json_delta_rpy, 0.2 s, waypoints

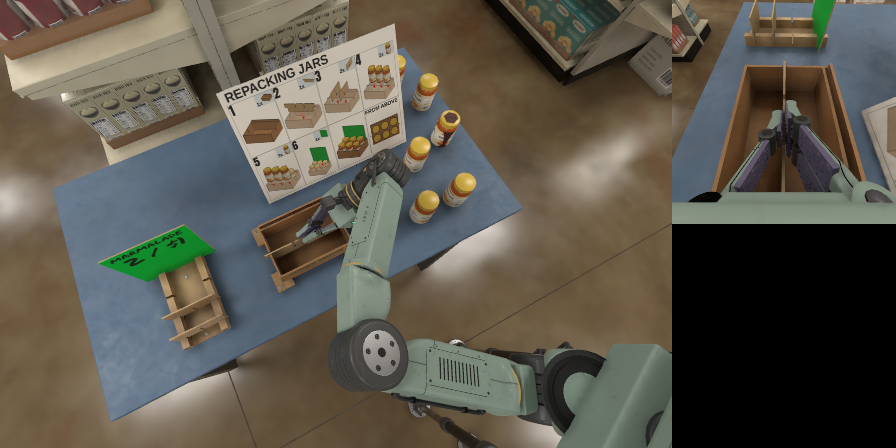R 767 46 63, 30 73 -61, 93 -38 0, 2. Base. Camera 563 184 823, 21 -25 -94, -76 -65 0

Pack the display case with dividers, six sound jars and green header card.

{"arm": {"position": {"x": 0.0, "y": 0.0, "z": -1.0}, "grip": 0.12}}
